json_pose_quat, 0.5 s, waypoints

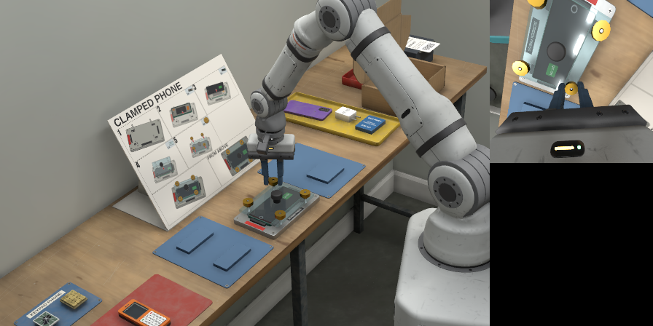R 521 -293 49, 0 0 -100, 99 12 0, 24. Base. Camera 68 1346 1175, 26 -81 -53, -96 -26 -7
{"arm": {"position": [0.521, -0.293, 0.049], "rotation": [0.001, 0.665, 0.747, 0.001], "gripper": 0.024}, "base": [0.000, 0.000, 0.000]}

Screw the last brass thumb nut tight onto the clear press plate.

{"arm": {"position": [0.521, -0.294, 0.048], "rotation": [0.001, 0.971, 0.238, 0.000], "gripper": 0.014}}
